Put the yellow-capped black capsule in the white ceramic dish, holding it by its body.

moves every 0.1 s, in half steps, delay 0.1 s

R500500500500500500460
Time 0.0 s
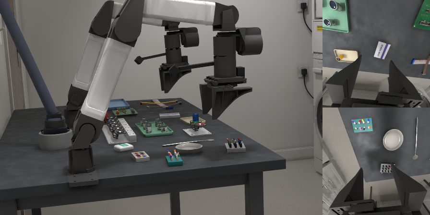C510 R530566588498600501482499598075 L503568733499600499481501598075

R515504510499504498460
R537510525497510495460
R565520544498516488469
R591530562497520481500
R601544572496522477500
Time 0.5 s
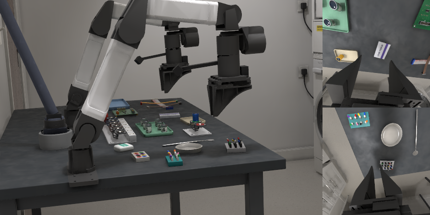C510 R535566591501600501485499599018 L503568733499600499481501598075

R607552574498526471500
R594550563499526469500
R569540547499524469500
R541542530499518478500
R518560515496510493500
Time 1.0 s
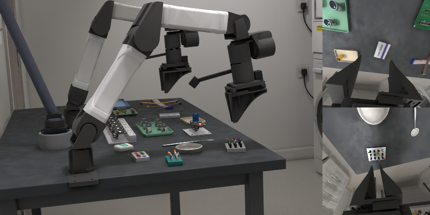C510 R549573603515599500496501600018 L503568733499600499481501598075

R500562504495506503500
R499546503
R501536502
hold
hold
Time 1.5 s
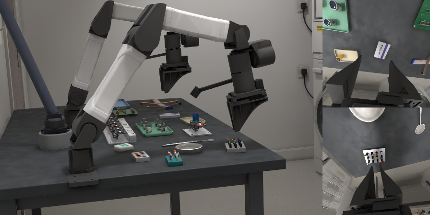C510 R550580603516599499499502600018 L503568733499600499481501598075

hold
R497520504497500504490
R500504509502500499500
R501490515505500493500
R501494518507500492500
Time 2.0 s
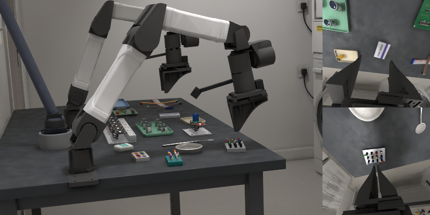C510 R550580604516599499499501600006 L503568733499600499481501598075

R499504519
R493522517504500500500
R493538515503500505500
R493538513501500506500
R492536511
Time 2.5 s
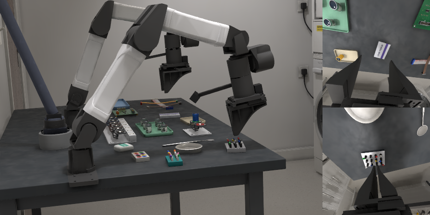C510 R549583604516599500499501600006 L503568733499600499481501598075

hold
hold
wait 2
R495514507502500504500
R497508506503500501500
R494512506
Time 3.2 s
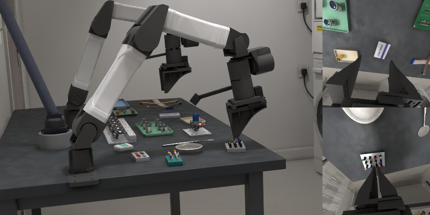C510 R549584605516599499499501600006 L503568733499600499481501598075

R492520507
R489526506
R492524507
R495518507504498500500
R499512507
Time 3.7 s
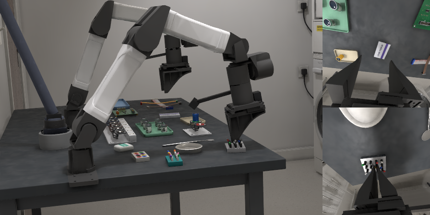C510 R548588604515599499499501600006 L503568733499600499481501598075

hold
hold
hold
hold
hold
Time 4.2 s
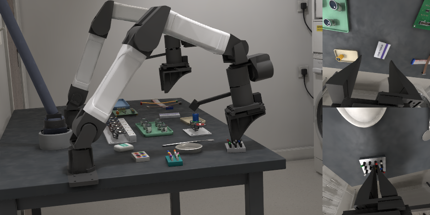C510 R548589605515599500499500600006 L503568733499600499481501598075

hold
hold
hold
R496502505503500501497
hold
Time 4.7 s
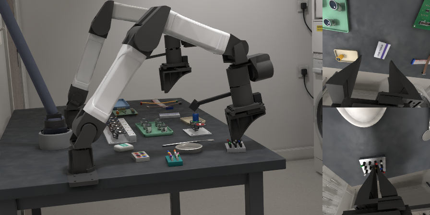C510 R548589605515599500499500600006 L503568733499600499481501598075

hold
hold
hold
R496502505503500501509
hold
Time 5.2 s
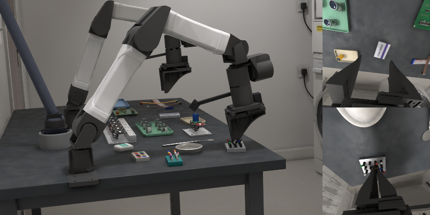C510 R548589605515599500499500600005 L503568733499600499481501598075

hold
hold
hold
hold
hold
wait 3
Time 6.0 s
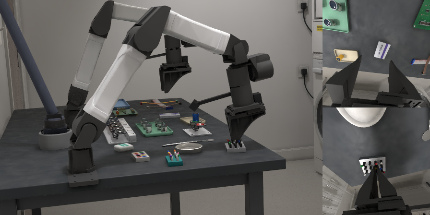C510 R548589605515599500499500600005 L503568733499600499481501598075

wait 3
R497478499502500499500
R498456496503500496500
R500438500502500495500
R497424506501500493500
R480422509501498490500
R456430508502498487500
R421448506
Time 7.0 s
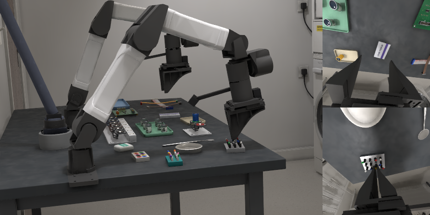C510 R548584604516599500499500600005 L503568733499600499481501598075

R393470504501496493500
R381492504500496496500
R386506503500496496500
R403514503501496493500
R426518502501496493500
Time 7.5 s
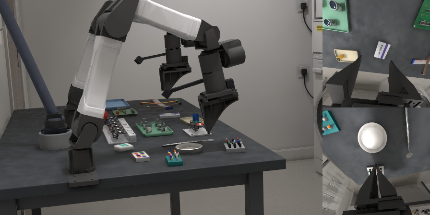C510 R528579604517599501495500600005 L503568733499600499481501598075

R454516503501498493500
R477512504
R493506504501502493500
hold
hold
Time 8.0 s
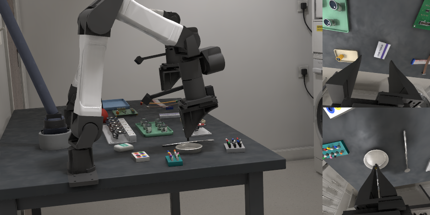C510 R517583604516599501493500600005 L503568733499600499481501598075

hold
R501518502499498498500
R500540500496496502500
R497552499495496503500
R495554498494496506500
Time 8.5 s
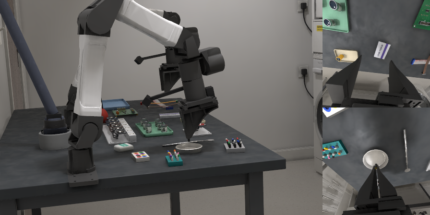C510 R517583604517599502493500600005 L503568733499600499481501598075

R494548497
R494534497
R496522497496496502500
hold
hold
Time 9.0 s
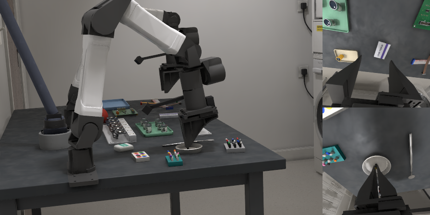C510 R516589604514599500493501600005 L503568733499600499481501598075

R499516498496496502517
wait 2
R496514497
R496506497
R490478494499498503500
R486442492500500504500
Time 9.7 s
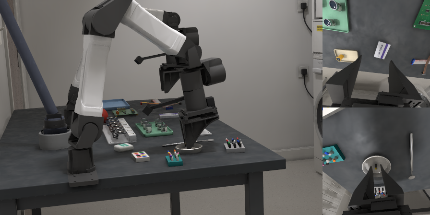C510 R516590604514599500492501600022 L503568733499600499481501598075

R482404492498502505500
R487368498497502499500
R500358504501500493500
R503374505501502490500
R496414500500500496500
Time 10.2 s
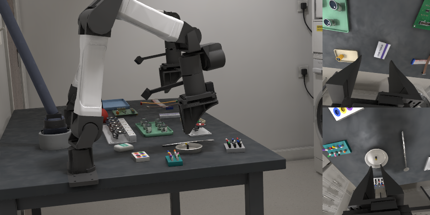C510 R517576604515599501493501600022 L503568733499600499481501598075

hold
hold
hold
hold
hold
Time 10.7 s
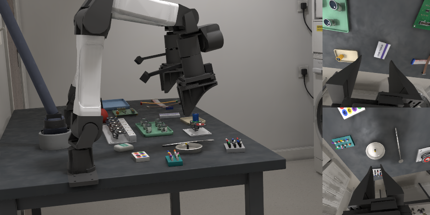C510 R516567604516599501493500600022 L503568733499600499481501598075

hold
hold
hold
hold
hold
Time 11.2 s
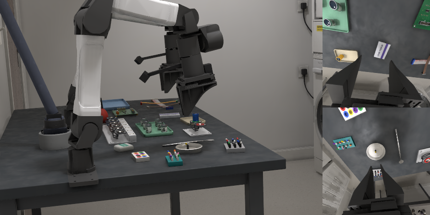C510 R516567604515599501493500600022 L503568733499600499481501598075

hold
hold
hold
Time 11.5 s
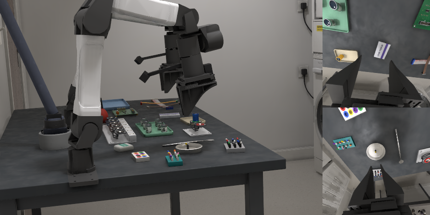C510 R516567604515599501493500600022 L503568733499600499481501598075

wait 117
R501490502
done
